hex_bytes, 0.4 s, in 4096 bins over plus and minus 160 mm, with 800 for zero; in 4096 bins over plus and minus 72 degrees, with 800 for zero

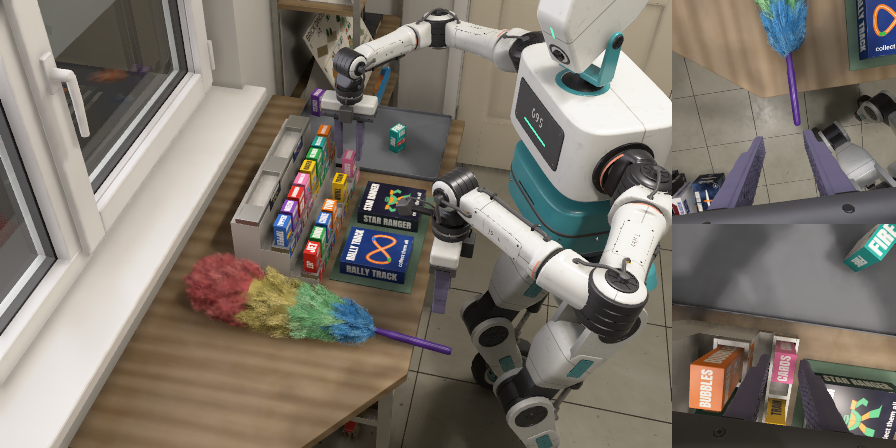R 26 1159 1538, 0 100 0, 97 0 -25, 38. L 191 1058 960, 0 100 0, 25 0 97, 50. Base. Camera 1255, 0 67 74, 100 1 0

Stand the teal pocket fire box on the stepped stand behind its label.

A3493765E8057FE8CCB3D8008008008008008009B2800800800
